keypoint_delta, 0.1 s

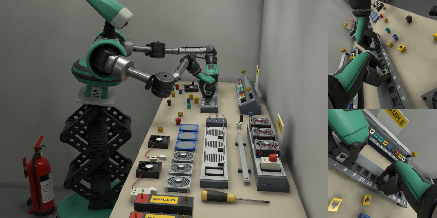R 231 599 2074, 2 100 1, 99 -2 -12, 10, tips 14 30 124, 15 65 126, 6 45 63, -10 43 56, -22 42 51. L 249 596 2209, 2 100 -1, 10 1 99, 7, tips 15 -31 124, 15 -62 126, 6 -45 63, -10 -43 56, -22 -42 51. Base. Camera 1509, 0 31 95, 100 1 0

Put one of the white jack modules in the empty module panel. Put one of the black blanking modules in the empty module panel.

R502479491496501501505501499t500499499i500501500m500500500r500500500l501499500 L497484499500501505501501496t499502499i500499499m500500500r500500500l501501500 B500500500
